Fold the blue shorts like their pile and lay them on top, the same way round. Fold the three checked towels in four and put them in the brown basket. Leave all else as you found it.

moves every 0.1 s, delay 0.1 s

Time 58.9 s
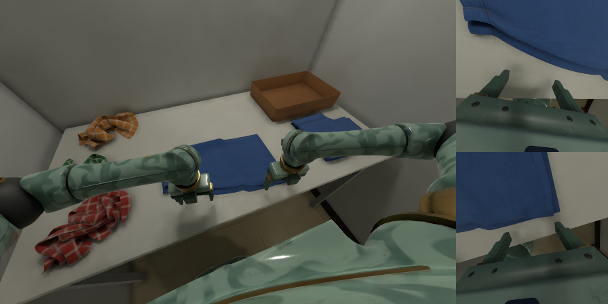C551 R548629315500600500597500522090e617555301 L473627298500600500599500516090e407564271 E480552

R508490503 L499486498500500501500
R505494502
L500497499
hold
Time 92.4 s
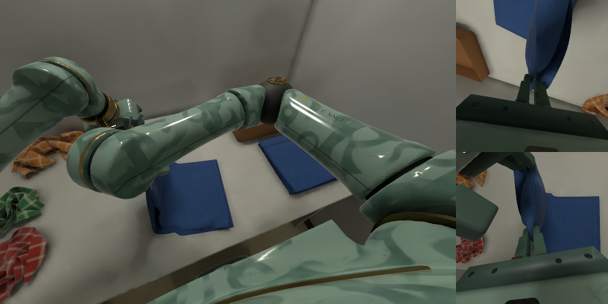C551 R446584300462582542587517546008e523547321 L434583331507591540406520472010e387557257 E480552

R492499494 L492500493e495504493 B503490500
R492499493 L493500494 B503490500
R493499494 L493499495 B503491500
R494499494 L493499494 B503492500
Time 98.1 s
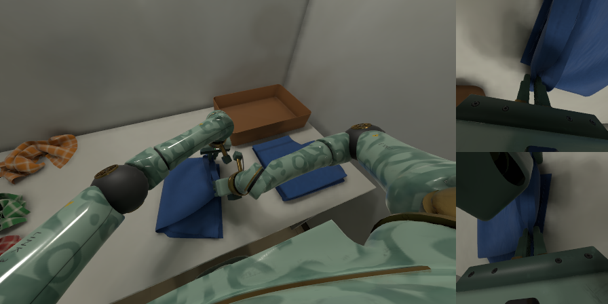C551 R490630313449580530583537541008e586572316 L482632346479597514405484472010e450568281 E480552

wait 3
R501500500500500500518 L500499500500500500516
hold
hold
L500500499
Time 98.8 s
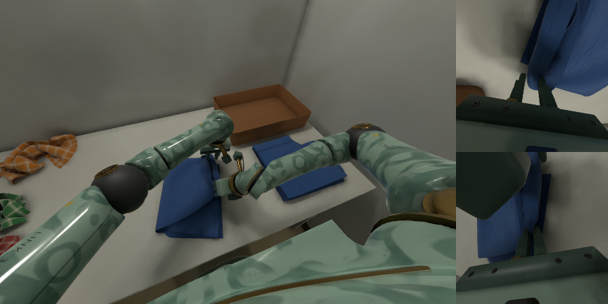C551 R490631313449580530583537541008e586572316 L482632346479597514405484472026e450568281 E480552

hold
hold
R503500499 L504500500501501499500
R509501500499501501500 L512500500502502497500
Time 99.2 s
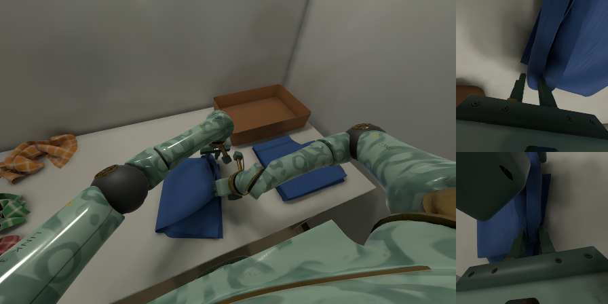C551 R490631313449580530583537541026e586572316 L482632346479597514405484472026e450568281 E480552

R515502500 L518500500503502495500
R519502501499502501500 L520500500503502495500
R520502501498502501500 L518500500504503494500
R521500501498502501500 L516500500504504493500
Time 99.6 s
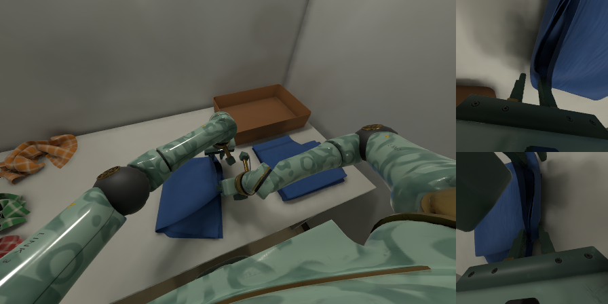C551 R496631314448580530583539539026e592571314 L488632346485597518404490474026e451569280 E480552

R521499501498503500500 L510498500503503494500
R522498502498504498500 L505496500502502496500
R521495503498504496500 L500491499500501497500
R520491503498503495500 L496485498
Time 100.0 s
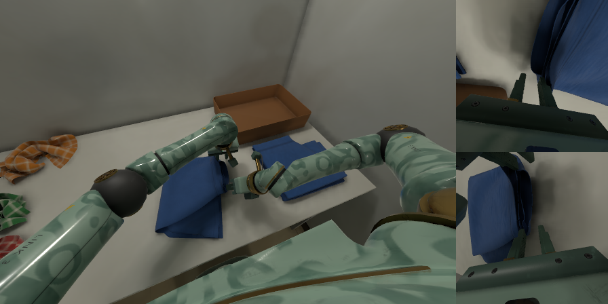C551 R505631315450581530585540535026e601567310 L493631346494597523402499478026e448570280 E480552

R517488502499503496500e510484499 L493480497499500499500
R515486502499503496500 L492478496
R513485502499503496500 L490477496499500500500
R511486502499503496500 L489478496499500500500
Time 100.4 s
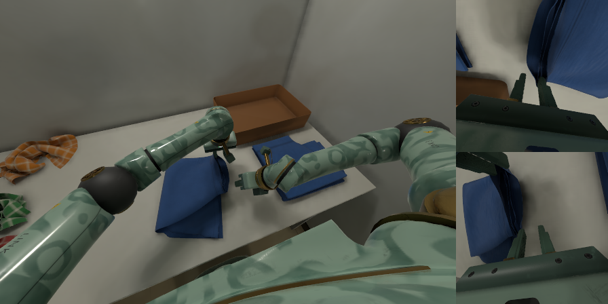C551 R513627316456585530589535530026e606561309 L490624345496597522402501479026e443569280 E480552

R508490502499502497500 L491484497
R504494501 L496491499499500500500
hold
R500500500
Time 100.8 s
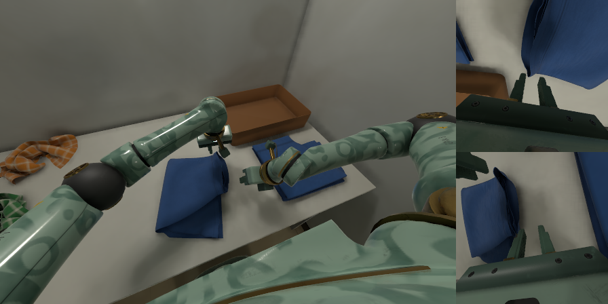C551 R516622317460587530591532527026e608558309 L487617344496598521402501478026e439567281 E480552

hold
hold
hold
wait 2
R489496495499501498504 L491500498499500499504
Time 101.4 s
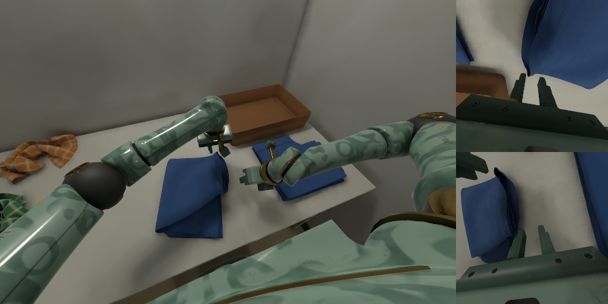C551 R516623317461587530591532527026e608558309 L487617344496598521402501478026e439566281 E480552

R478493489499502497509 L483500497499501499509
R470491487499502496500 L477500498498502499500
R469492486498502495506 L477500497498502499506
R467493484498502494500e444506526 L476499497497501499500
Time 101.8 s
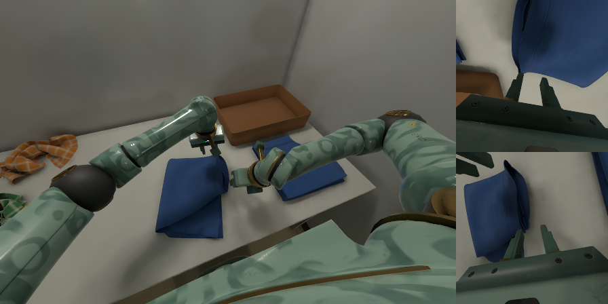C551 R507620312465589530593528524041e597562315 L480617343498598519402502480041e434567280 E480552

R464494483499502494507e437503524 L474499496497501498507
R459495481498503494500 L471499496497502498500
R457496480498503493506 L470500496497502498506
R455498479498503492500 L470500496497502498500
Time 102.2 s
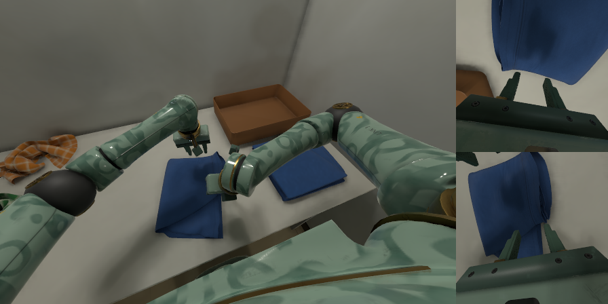C551 R491617305475592528596520519054e571563325 L468617341501599515402503482054e424568277 E480552

R454501479499503492504 L470502495497503499504
R454503479499503492500 L471504495498503498500
R456504479499503491504 L472506495498502498504
R459506481499503492500 L475508495498502498500
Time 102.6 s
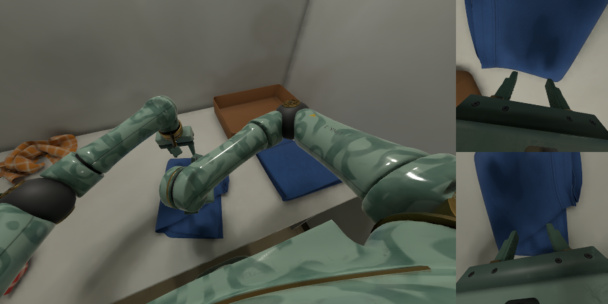C551 R471618296488595528599508514062e539561324 L456618340504599511401506486062e415569274 E480552

R462507483499502493503 L477508496498502499503
R465508484499502494500 L480508497498502499500
R468508485499502494503e464505475 L482509497498501499503
R472509487499501495500e470507475 L484508496499501499500
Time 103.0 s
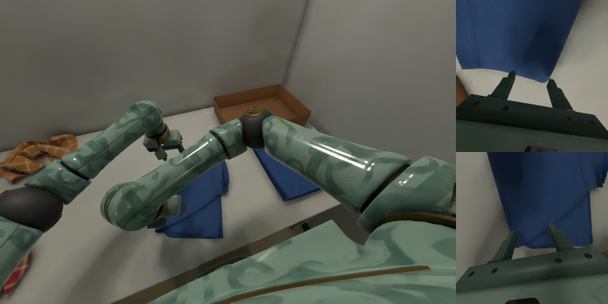C551 R455622289500596527599497510068e517560315 L446622338507599508401508489068e410571270 E480552

R475508489499501496500e475506476 L486507497499501499500
R485505493 L492504498
R495502497500500500500
L500500500
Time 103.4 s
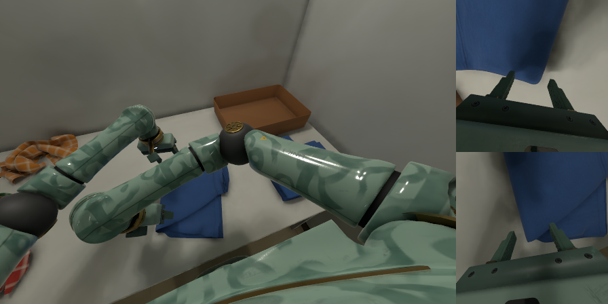C551 R447625285506596526599491508068e506562305 L441625337508599506401509489068e408572268 E480552

hold
R500501501 L500500500
R501507505 L502507499
R503514509 L503515499
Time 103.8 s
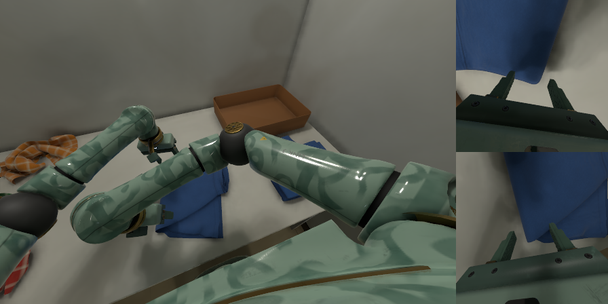C551 R447625285506596526599492509068e506562305 L441626337508599506401509489068e407572268 E480552

R503518511 L503518499
R503517510 L503517500
R502510506 L502511499
R501503502
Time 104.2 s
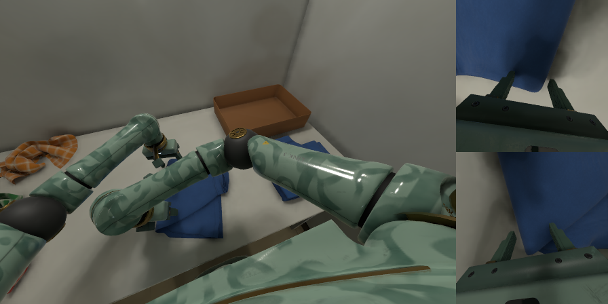C551 R448632290506596526599491508068e509567305 L443633337508600506401508489068e410575267 E480552

R500500500
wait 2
R500500500 L501501500
R500501500 L501502500
R501502500 L501503500
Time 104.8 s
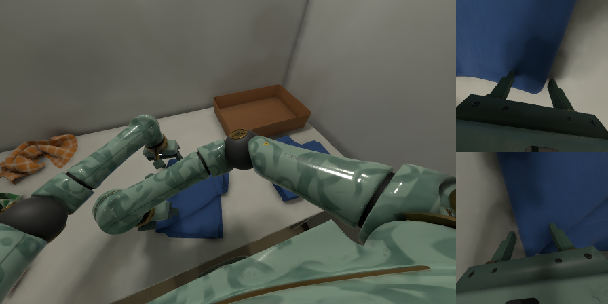C551 R448633290506596526599492509068e509567305 L443633337508599506401509489068e410576267 E480552

R501502500 L500503500
R500503500 L500502500
R500503500 L500502499
R500502500 L500503499
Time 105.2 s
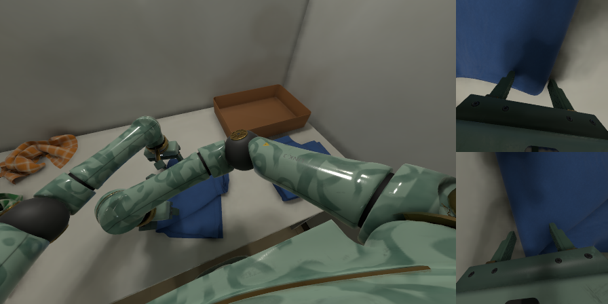C551 R448634290506596526599492509068e509568305 L443635337508599506401508490068e410576267 E480552

R501502501 L501503500
R501502501 L501503500
R501502500 L501503500
R500502500 L500503500
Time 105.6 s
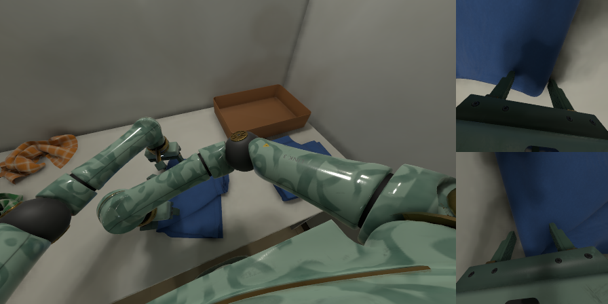C551 R448635291506596526599491509068e510568305 L443636337508599506401509489068e411577267 E480552

R500501500501500501494 L501502500500501500494
R501501500
R502501501500500500494 L502502500500500500494
R503501501 L502502500
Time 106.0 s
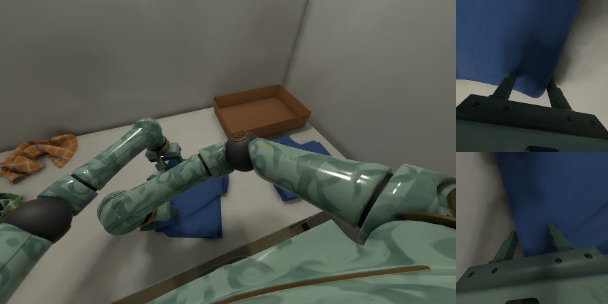C551 R448635291506596527599492508062e510569305 L443637337508599506401509490062e411577267 E480552

R503501500500500500494 L502502500500500500494
R503502500 L503502500
R503502500500500501493 L503502500500500501493
R503502501 L503502500
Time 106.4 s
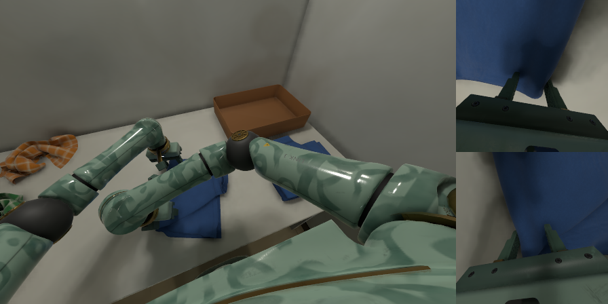C551 R449635291506596527599491509050e510569306 L444637337509599506401510490050e411577267 E480552

R503502501500500500494 L503502500500500501494
R504502500 L503502500
R504502500500500500494 L503503500500500500493
L503502500
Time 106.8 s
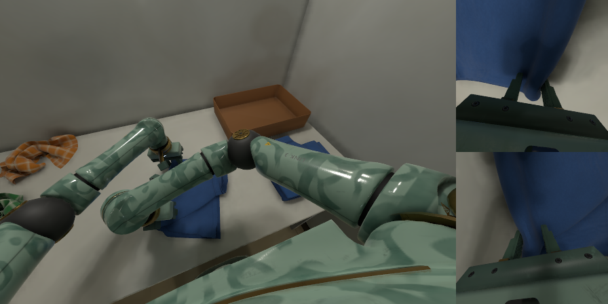C551 R450635291506596527599491509037e511568306 L445636337509599507401509490038e412577268 E480552

R503503501499500501493 L502503500500500501494
R504502500 L503503500
R504502500500500500493 L502502500500500501493
L502502500
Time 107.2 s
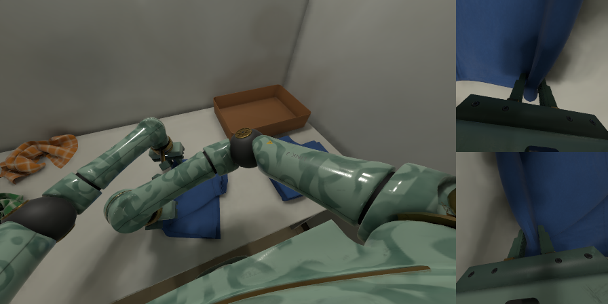C551 R452635291505596527599492509025e512568308 L446636338509599507401509490026e413577268 E480552

R503502500500500500492 L502503500499500500491
R504502500 L503503500
R505503501499500500492 L503504500500499500492
R504503501 L504503500
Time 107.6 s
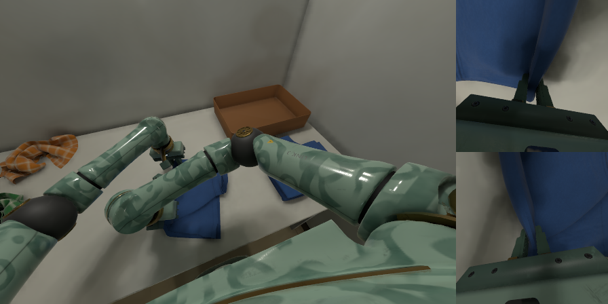C551 R452635292505596527599492509016e513568308 L447636338509599506401509490017e413577269 E480552

R504504500499500499493 L503503499500500501493
R504503499499500499493 L503503500499501501493
R504503498499500500494 L503503500499500500493
R503503499
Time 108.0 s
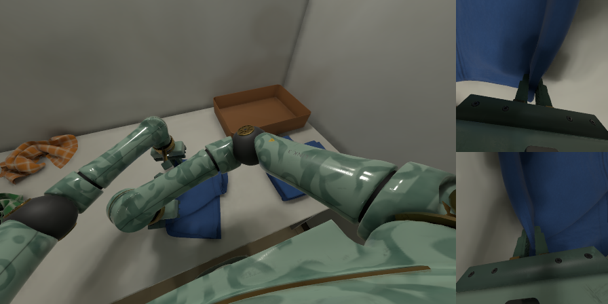C551 R454634292505596527599492509012e514568309 L448635338508599507401509490014e414577269 E480552

L502503499500500500500
L501503499
L500503499
hold
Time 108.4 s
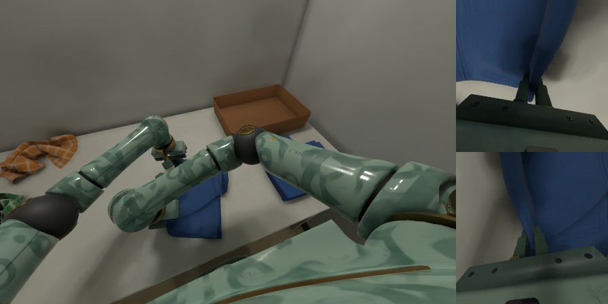C551 R454634292505596527599492509012e514568309 L449635338508599507401509490013e414577269 E480552

hold
R501502498
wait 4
R507497499 L506496499
R512491499499500500500 L511490500499500501500
R515487500 L515486501499500502500
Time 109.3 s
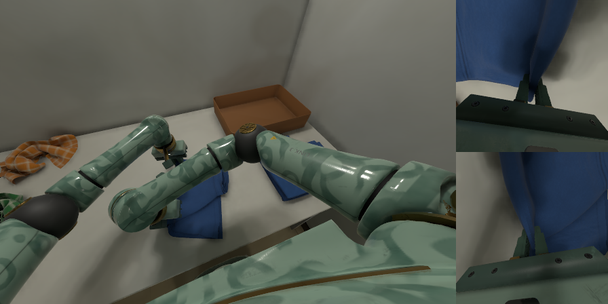C551 R456633291505596527599492509012e515567310 L450634337508599506401509490013e414577269 E480552

R515484501499500500500 L515483501
R515483501499500500500 L515482500500499501500
R516481501499500500500 L516481501500499501500
R517480502499500501500 L517479502500500501500
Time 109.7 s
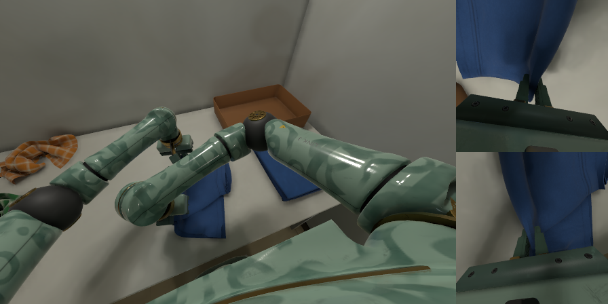C551 R462626292504597525599494509012e519562315 L456627338506600506401507489013e417573272 E480552

R517478503499499501500 L517477502500500501500
R519476503499499500500 L518475503500499501500
R520475503499499499500e515482512 L520474503
R520474503499498499500e516482511 L522474504499498500500
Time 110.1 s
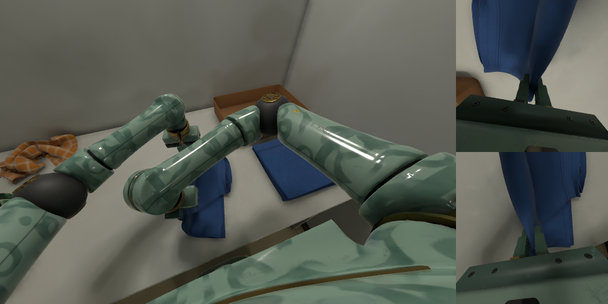C551 R469616293502597524599495510012e526555321 L464617339505600506401505488013e420568276 E480552

R521472503499498499500e517479511 L523472505
R521471504499498499500 L521471505500498500500
R521471504 L519470504
R520471505498499499500 L514470504500498500500
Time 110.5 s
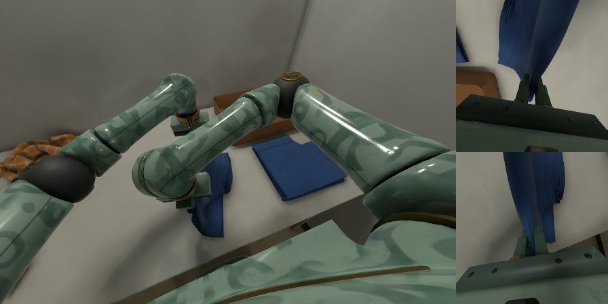C551 R478604295502597523599495513012e533546325 L473605342504600505401505486013e427561281 E480552

R518471506498498499500 L510471503500498500500
R516472508499495499500e520482504 L505472502500495500500
R514473509499492498500 L500472502501492499500
R512474510499491498500 L497474504501491499500
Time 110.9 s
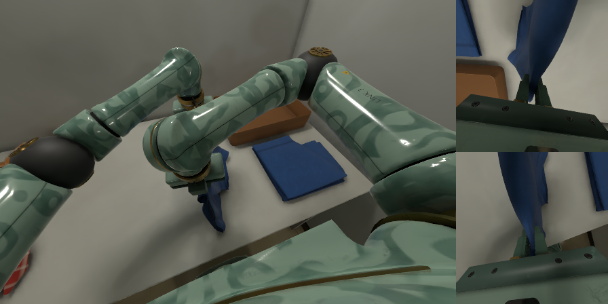C551 R486592298501598521598495518012e542536328 L477593343504600506402505480013e430552284 E480552

R510475511500491498500 L496475506500491499500
R508477512500491498500 L496477507500491499500
R507478512499492499500e514491500 L495478508500491499500
R506480511499493499500e512495500 L495480508500492499500
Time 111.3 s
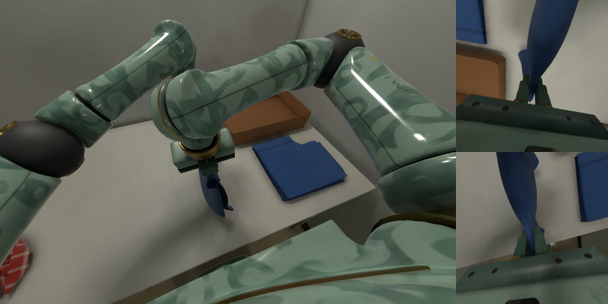C551 R490582303501598520595493531012e550530329 L475583346505600507406507468012e431545285 E480552

R505481511500493499500 L495480508501493499500
R504482511500493499500 L494482508501493499500
R504484510500493499500 L494483508501494499500
R502490506 L496489505500496500500
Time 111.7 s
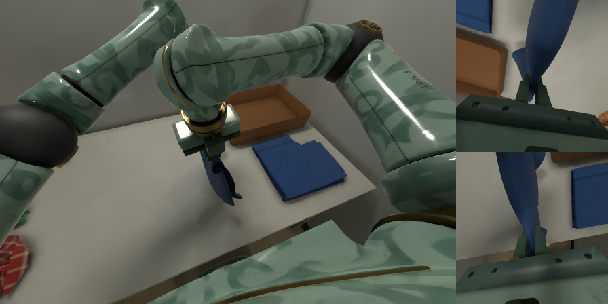C551 R492574308500598519591492541012e555527329 L472575350506600508410508458012e432539286 E480552

R501496502
hold
hold
hold
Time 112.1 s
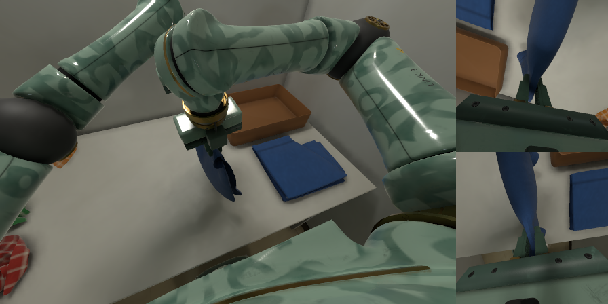C551 R492572309500598519590491542012e557526329 L472573351505600508411508456012e433536286 E480552

hold
hold
hold
hold
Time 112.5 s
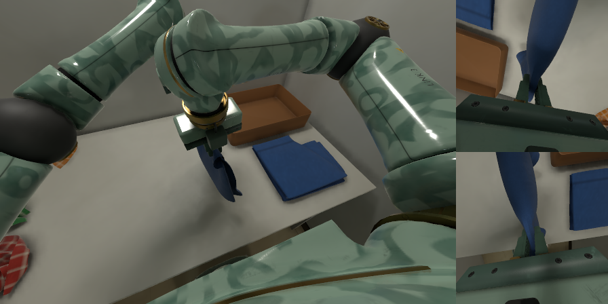C551 R492572309500598519590491542012e557526329 L471573351505600508411508456012e433537286 E480552

hold
hold
R500499499500499499500
hold
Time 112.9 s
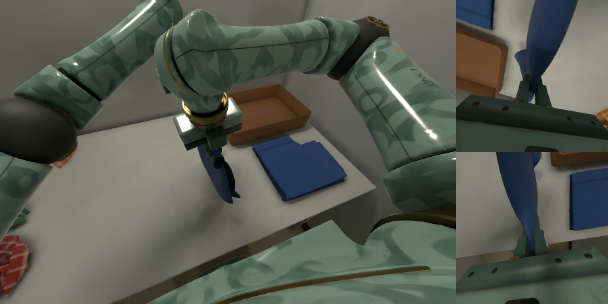C551 R492572309500598519590491542012e557526329 L471573351505600508411508456012e433537286 E480552

hold
R500500499
hold
hold
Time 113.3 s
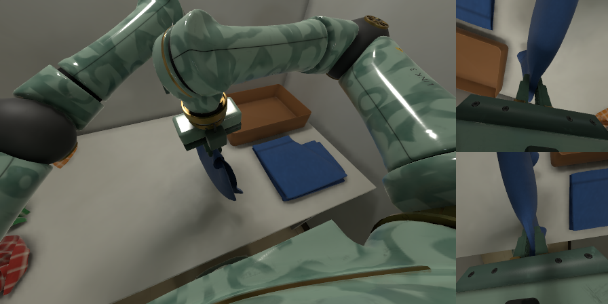C551 R492572309501598519590491543012e556525329 L471573351505600508411508456012e433537286 E480552

hold
hold
hold
hold
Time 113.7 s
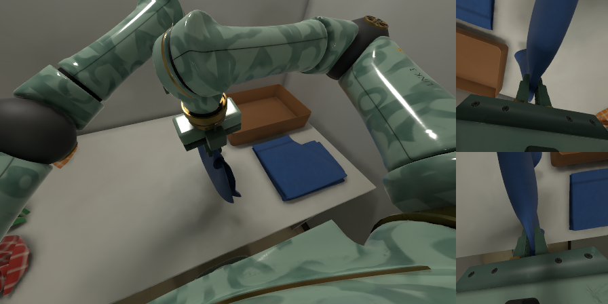C551 R492572309501598519590491543012e556526329 L471573351505600508411508456012e433537286 E480552

hold
hold
hold
hold
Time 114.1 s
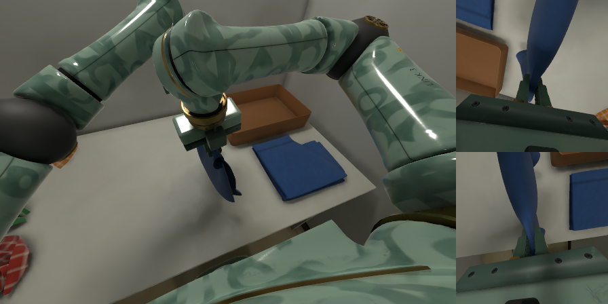C551 R492572309501598519590491543012e556526329 L471573351505600508411508456012e433537286 E480552

hold
hold
hold
hold
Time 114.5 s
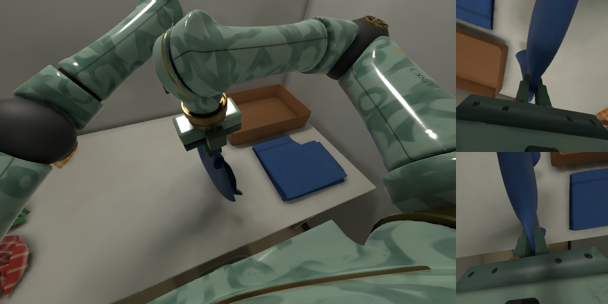C551 R492572309501598519590491543012e556526329 L471573351505600508411508456012e433537286 E480552

hold
hold
hold
hold
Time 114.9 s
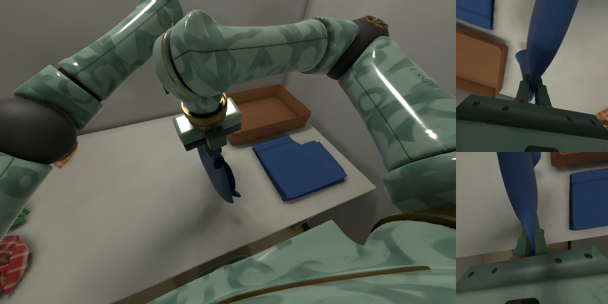C551 R492572309501598519590491543012e556526329 L471573351505600508411508456012e433537286 E480552

hold
hold
hold
hold
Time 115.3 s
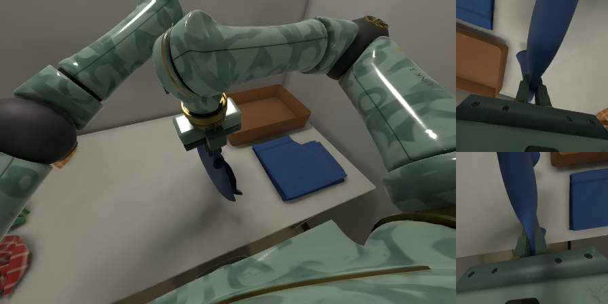C551 R492572309501598519590491543012e556526329 L471573351505600508411508456012e433537286 E480552

hold
hold
hold
hold
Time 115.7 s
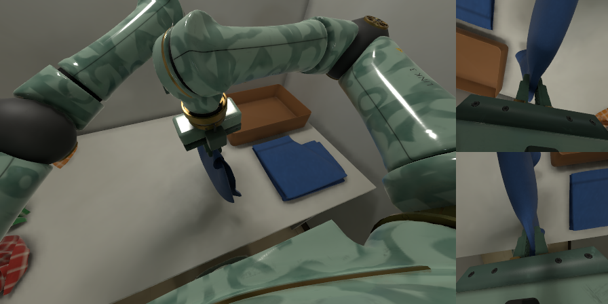C551 R492572309501598519590491543012e556526329 L471573351505600508411508456012e433537286 E480552

hold
hold
R502495503500495499500 L496496499500496499500
R504492508500491498500 L491492498501492498500
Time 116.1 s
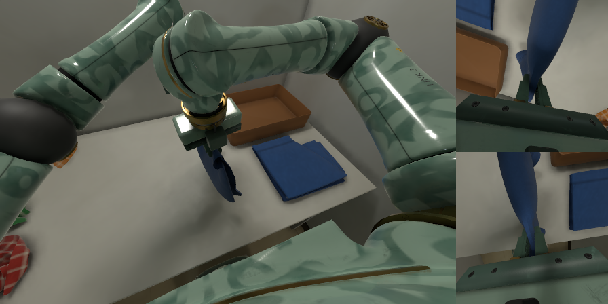C551 R492572309501598519590491543012e556526329 L471573351505600508411508455012e433537286 E480552

R504490510500490498500 L488490498501490498500
R503491510500490497500 L487490498500489497500
R504491512500489497500 L487490498500489497500
R504490512500488497500e504503500 L487490498500488497500
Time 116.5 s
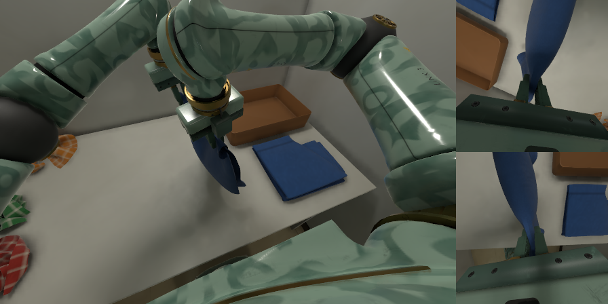C551 R494568314502598519582488556011e559525329 L466569350507599510419512443012e428535285 E480552

R504490513500488497500 L487490498500488498500
R503490514500487497500 L487490498500488498500
R503489515500487497500 L487489499500487497500
R503489516500486496500e506493499 L487489499500486497500
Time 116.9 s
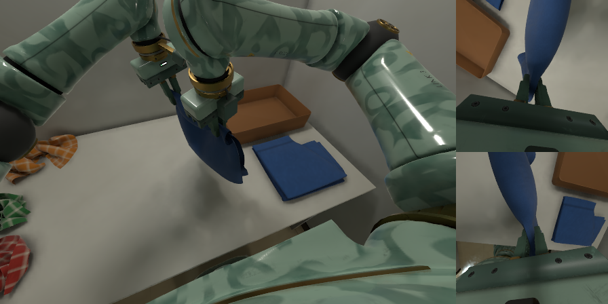C551 R495565320502598519570485570011e561527329 L461565350509599512431515429012e422533283 E480552

R503489517500485496500e505489498 L487489498500485497500
R502490518500484496500e504490498 L487489498500484496500
R501490520500484496500e502491498 L488489499500484496500
R501490521500483496500e502495499 L489490500500483496500
